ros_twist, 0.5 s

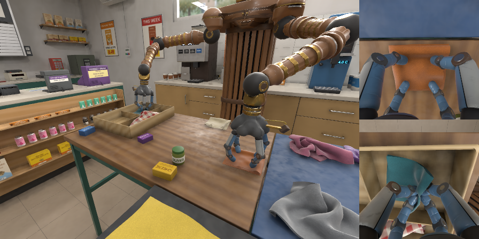R 575 -536 39, 14 1 -99, -73 68 -9, 5, tips 0 -13 175, 13 1 174, 2 12 175, -11 -3 174. L 777 234 20, 0 0 -100, 71 71 0, 80, tips 0 50 179, 50 0 178, 0 -50 179, -50 0 179. Base. Camera 1377 333 391, -77 -53 -36, -56 83 -2

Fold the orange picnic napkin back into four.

right_twist: {linear: {x: 0.008, y: 0.001, z: 0.001}, angular: {x: 0.00, y: 0.00, z: 0.00}}
right_gripper: {position: 0.031}
right_thumb: {thumb_x: 0.000, thumb_y: -0.040, thumb_z: 0.018}
right_index: {index_x: 0.050, index_y: 0.000, index_z: 0.025}
right_middle: {middle_x: -0.001, middle_y: 0.055, middle_z: 0.026}
right_ring: {ring_x: -0.052, ring_y: 0.001, ring_z: 0.023}
left_twist: {linear: {x: 0.000, y: 0.000, z: 0.000}, angular: {x: 0.00, y: 0.00, z: 0.00}}
left_gripper: {position: 0.080}
left_thumb: {thumb_x: 0.000, thumb_y: 0.000, thumb_z: 0.000}
left_index: {index_x: 0.000, index_y: 0.000, index_z: 0.000}
left_middle: {middle_x: 0.000, middle_y: 0.000, middle_z: 0.000}
left_ring: {ring_x: 0.000, ring_y: 0.000, ring_z: 0.000}
cmd_vel: {linear: {x: 0.000, y: 0.000}, angular: {z: 0.000}}
